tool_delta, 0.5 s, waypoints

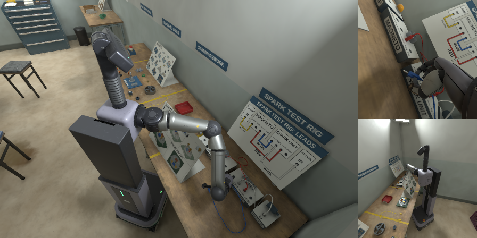R 298 933 390, 30 94 15, 54 -29 79, 3, tips 15 27 90, 16 48 92, 6 37 53, -8 36 47. Base. Camera 986, 2 73 68, 100 -3 0

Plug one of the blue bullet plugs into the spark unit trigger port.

R476556477487445444497t501511495i501489494m500500500r500500500 B500500500
